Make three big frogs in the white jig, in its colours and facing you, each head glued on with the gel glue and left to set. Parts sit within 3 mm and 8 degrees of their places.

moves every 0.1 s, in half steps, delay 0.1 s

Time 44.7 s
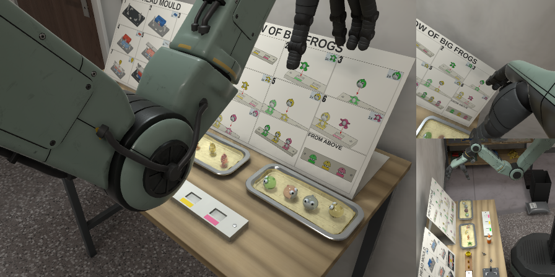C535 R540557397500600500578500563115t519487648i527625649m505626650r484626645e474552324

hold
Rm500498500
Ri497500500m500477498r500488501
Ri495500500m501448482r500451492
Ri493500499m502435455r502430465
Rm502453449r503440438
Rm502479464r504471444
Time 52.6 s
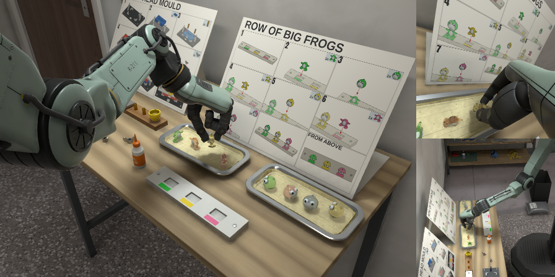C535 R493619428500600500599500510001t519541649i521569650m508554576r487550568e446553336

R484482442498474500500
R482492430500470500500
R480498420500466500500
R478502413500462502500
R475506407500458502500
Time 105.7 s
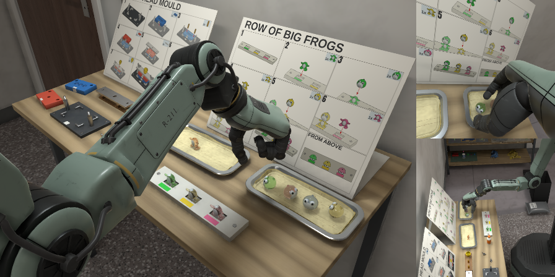C535 R518615399498600508599501514022t519527648i520586650m508552589r487549580e449566308

R523538493485516497500
R506534499
R500520498
R500506500
hold
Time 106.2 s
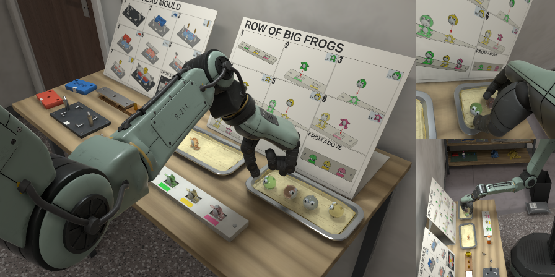C535 R523622398500600500600500504022t519527648i520586650m508552589r487549580e453563316

hold
R502510502
R507520503
R506526501
R502526502
R500522500
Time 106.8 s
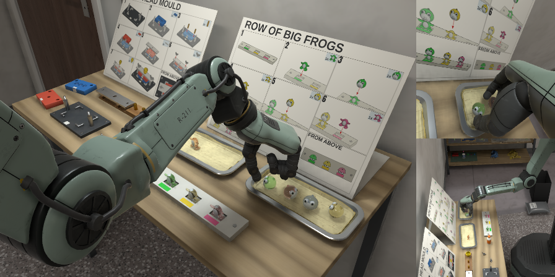C535 R524626398500600500600500504022t520527648i520586650m508552589r487549580e454563316

R500516500
hold
R500502500
Rt500501500
Rt500504500i500497500
hold
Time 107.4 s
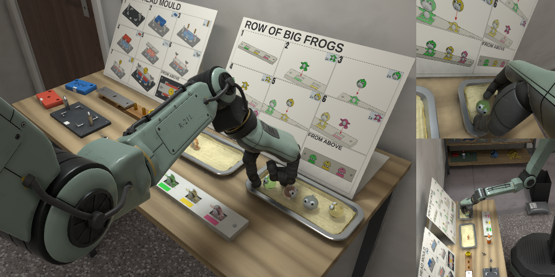C535 R524630398500600500600500504022t520528648i520586650m508552589r487549580e454562317

Ri500497500
Rt500503500i500497500
Rt500503500i500497500
Ri500496500
Rt500503500
Rt499503500i500496500
Ri500496500
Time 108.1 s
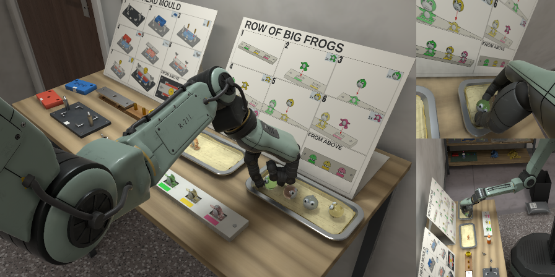C535 R524630398500600500600500504012t520535648i520579650m508552589r487549580e454562317

Rt500499500i500499500
Rt501503499i501497499m500500499r500500499
Rt501508498i501493498m500500496r500500496
Rt501510498i501492498
Rm500500496r500500496
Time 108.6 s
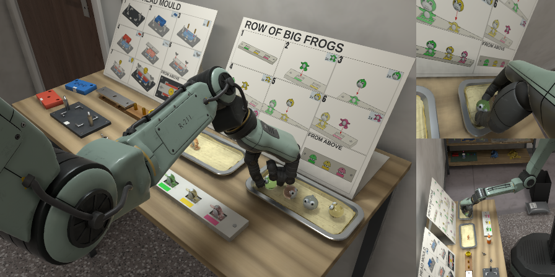C535 R524630398500600500600500504010t520536648i521577650m508552587r487549577e454562317

Rt501509498i501492498m500500496r500500497
Ri501491498m500500496r500500497
Rm500500496r500500497
Rm500500496r500501497
R500498500
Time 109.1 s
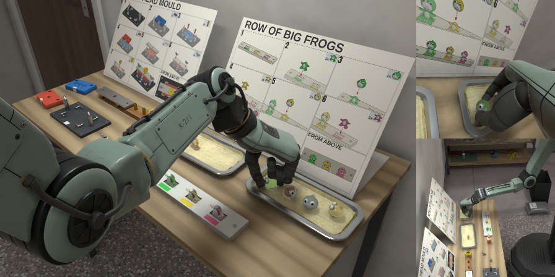C535 R524630398500600500600500504009t520536648i521577650m508553581r487549572e454562317

R500486500t501509498m500500497r500501497
R500470500
R496452499500498500500m500501498r500501497
R486440501500494500500
R462440504500480500500
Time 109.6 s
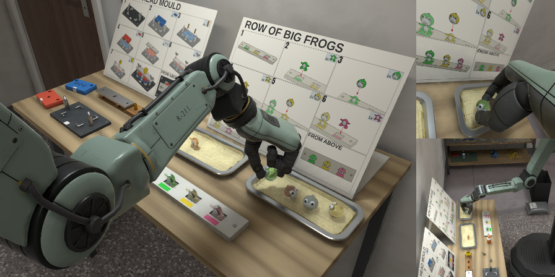C535 R523622398500600500600500505010t520536648i521577650m508553577r487550568e453563316

R438450504500468500500
R415468503498456500500
R397484506498446502500
R391496506500442502500
R391500506500442502500
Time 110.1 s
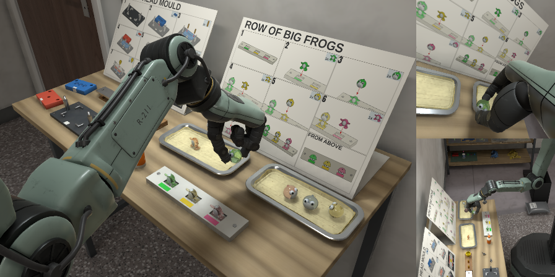C535 R502612400500600500591500542010t520536648i521577650m508554576r487551568e445568305

R391504508500444502500
R393508507500444502500
R405516505500450502500
R424524505500460502500
R454532503500474502500
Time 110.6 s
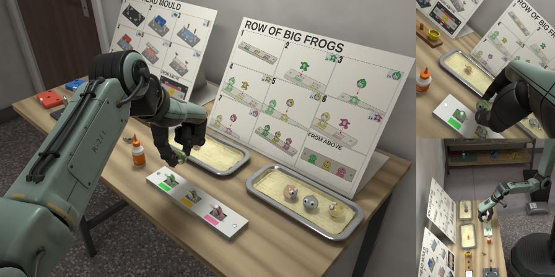C535 R472614401501600500557500582010t520536648i521577650m508554576r487551568e437571292

R480532502
R494522499
R498508500500498502500
hold
hold
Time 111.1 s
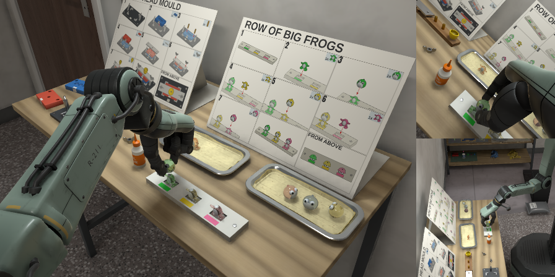C535 R470619401500600500552500585010t520536648i521577650m508554576r487551568e437571290

R502506498498500500500
R502512498496500501500
R502512500
R500512500
hold
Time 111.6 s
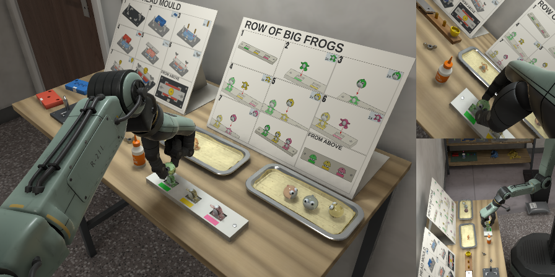C535 R470622401500600498552502585010t520536648i521577650m508554576r487551568e437571291

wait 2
Rt501505499i501496499
Rt500501500i500499500
Rt500499500i500501500
hold
Rt500499500i500501500
Rt500499500i500501500
Rt500494500i499505500m500500501r500500501
Rt500491500i499508500m500499506r500498506
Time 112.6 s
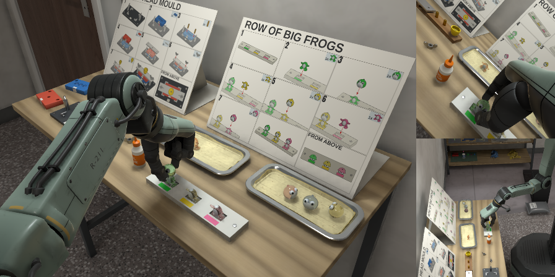C535 R470622401500600498552502585013t519534649i520580650m508554576r487551568e437571291

Rt500492500m500498509r500499506
Rt500495500m500499509r500499507
Rm500500507r500499506
Rm500500503r500499505
Rm499501502
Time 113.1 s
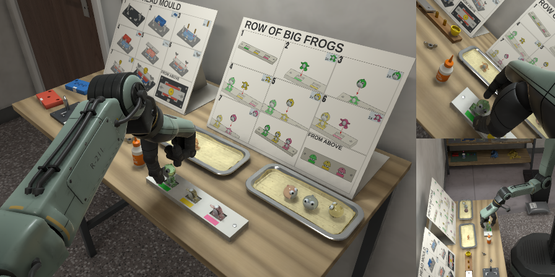C535 R470622401500600498552502585025t519525649i520588650m508552588r487548578e437571291

Rm499501501r500500502
hold
Rm500500501
hold
R500494500
R500484500
R504474499
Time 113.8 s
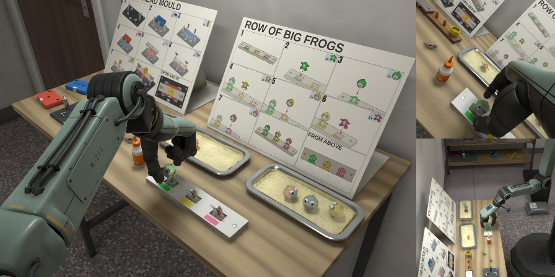C535 R470621401500600498552502585026t519525649i520588650m508552589r487548580e437571291

R510466498498502500500
R527464493498510500500t500503500i500496500
R554470483500518500500i500497500
R579480476500526500500t501507499i501493499m500500498r500500498
R594488471500532500500t500502500i500498500m500500501r499500500
